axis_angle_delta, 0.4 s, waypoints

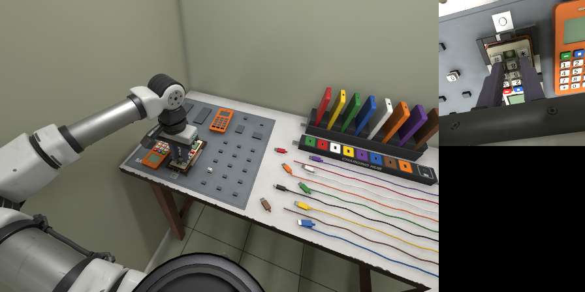R 657 -3 40, 0 0 -100, 60 80 0, 22. Base. Camera 247 -20 513, 66 -17 -74, -25 -97 0

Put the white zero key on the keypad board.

position: -2.3 -3.6 1.2
base: 0.0 0.0 0.0
